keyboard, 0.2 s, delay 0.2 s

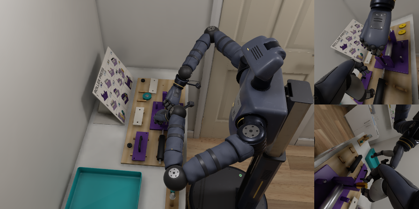R 49 1164 1047, -49 87 5, -9 0 -100, 4, tips 15 32 124, 16 57 126, 7 45 63, -10 42 56, -22 42 51. L 34 1161 934, 0 100 0, 64 0 -77, 47, tips 15 -16 125, 24 -78 126, 6 -77 126, -10 -40 66, -22 -39 59. Base. Camera 2147, 0 73 68, 100 0 0

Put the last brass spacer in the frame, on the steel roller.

R> f7 s1 k1 j1 x4
